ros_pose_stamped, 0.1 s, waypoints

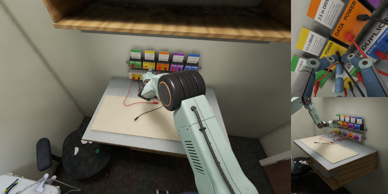R 740 278 1019, 99 -2 -14, -14 -1 -99, 9, tips 0 -12 147, 11 6 147, -11 7 147. Base. Head 8 50. Camera 46 221 1555, 64 9 -77, 14 -99 0
pose: {position: {x: 0.7403, y: 0.2780, z: 1.0189}, orientation: {x: -0.531, y: 0.536, z: -0.470, w: 0.458}}
gripper: {position: 0.0092}
thumb: {thumb_x: 0.0000, thumb_y: -0.0117, thumb_z: 0.1465}
index: {index_x: 0.0112, index_y: 0.0063, index_z: 0.1470}
middle: {middle_x: -0.0114, middle_y: 0.0068, middle_z: 0.1468}
base: {forward: 0.0000, left: 0.0000, turn_left: 0.000}
head: {pan: 0.141, tilt: 0.871}

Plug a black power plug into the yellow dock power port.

pose: {position: {x: 0.7449, y: 0.2786, z: 1.0206}, orientation: {x: -0.536, y: 0.536, z: -0.466, w: 0.458}}
gripper: {position: 0.0000}
thumb: {thumb_x: 0.0000, thumb_y: 0.0024, thumb_z: 0.1398}
index: {index_x: -0.0067, index_y: -0.0035, index_z: 0.1366}
middle: {middle_x: 0.0055, middle_y: -0.0033, middle_z: 0.1369}
base: {forward: -0.0002, left: -0.0004, turn_left: 0.000}
head: {pan: 0.135, tilt: 0.875}
